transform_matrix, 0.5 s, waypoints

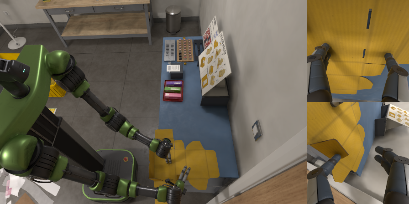R 693 -138 894, 39 79 -48, 21 43 88, 83, tips 0 -52 145, 12 49 147, -12 49 147. L 591 30 817, 13 -1 -99, 0 100 -1, 126, tips 0 76 145, 12 -74 146, -12 -75 146. Base. Camera 620 -424 2155, -10 54 -83, 100 4 -9
right matrix: -0.898 0.209 0.388 0.693 0.441 0.428 0.789 -0.138 -0.001 0.879 -0.476 0.894; gripper: 0.083; thumb: 0.000 -0.052 0.145; index: 0.012 0.049 0.147; middle: -0.012 0.049 0.147
left matrix: -0.992 0.004 0.126 0.591 0.003 1.000 -0.013 0.030 -0.126 -0.013 -0.992 0.817; gripper: 0.126; thumb: 0.000 0.076 0.145; index: 0.012 -0.074 0.146; middle: -0.012 -0.075 0.146
base: 0.000 0.000 0.000

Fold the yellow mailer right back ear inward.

right matrix: -0.898 0.209 0.387 0.691 0.440 0.424 0.792 -0.095 0.001 0.881 -0.472 0.865; gripper: 0.081; thumb: 0.000 -0.048 0.146
left matrix: -0.992 0.009 0.123 0.588 0.012 1.000 0.019 0.032 -0.123 0.020 -0.992 0.808; gripper: 0.118; thumb: 0.000 0.074 0.147; index: 0.012 -0.056 0.152; middle: -0.012 -0.074 0.147
